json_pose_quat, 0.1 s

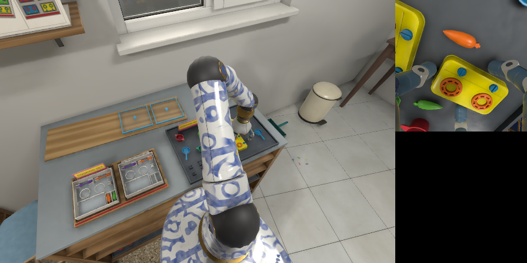R 401 -297 23, 1 0 -100, -100 5 -1, 73, tips 0 -43 147, 40 23 147, -39 22 147. Base. Camera 7 118 780, 55 -27 -79, -44 -90 0
{"arm": {"position": [0.401, -0.297, 0.023], "rotation": [0.004, -0.688, 0.726, -0.003], "gripper": 0.073, "thumb": [0.000, -0.043, 0.147], "index": [0.040, 0.023, 0.147], "middle": [-0.039, 0.022, 0.147]}, "base": [0.000, 0.000, 0.000]}

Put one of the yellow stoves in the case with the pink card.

{"arm": {"position": [0.401, -0.296, 0.021], "rotation": [0.008, -0.688, 0.726, -0.003], "gripper": 0.063, "thumb": [0.000, -0.038, 0.147], "index": [0.036, 0.021, 0.147], "middle": [-0.034, 0.020, 0.147]}}
